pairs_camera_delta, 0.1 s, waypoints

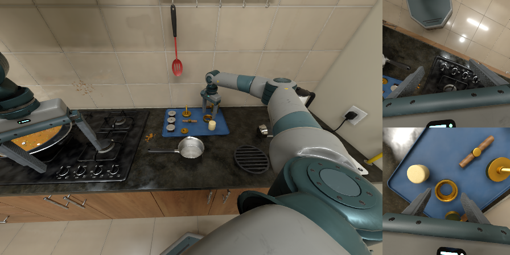R 123 -94 898, -1 73 69, -62 -54 57, 84. L -358 84 381, 0 73 68, -84 37 -40, 128. Head -33 43. Camera 604, 0 -73 -69

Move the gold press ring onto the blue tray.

R: position x=-2 y=+15 z=+12 rotation rx=+0.0 ry=-0.2 rz=-0.5 | L: position x=+0 y=+0 z=+0 rotation rx=+0.0 ry=+0.0 rz=-0.1 | head pan=+0.9 tilt=+0.0
